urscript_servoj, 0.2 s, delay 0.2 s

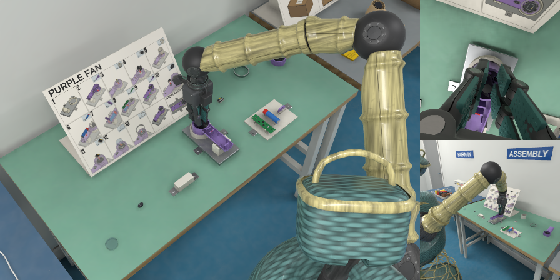R joints 134 20 43 99 -48 -62 34, 745 -57 74, 0 1 -100, 27 -96 -1, 15. Torso joints 428. Base. Camera -123 335 1189, 54 -27 -79, -44 -90 0
servoj([2.3473, 0.3515, 0.7446, 1.7279, -0.8360, -1.0867, 0.5975])
rq_move(220)
set_torso([0.428])
set_base([0.000, 0.000, 0.0000])

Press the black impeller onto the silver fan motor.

servoj([2.3328, 0.3537, 0.7462, 1.7312, -0.8520, -1.0773, 0.6057])
rq_move(234)
set_torso([0.426])
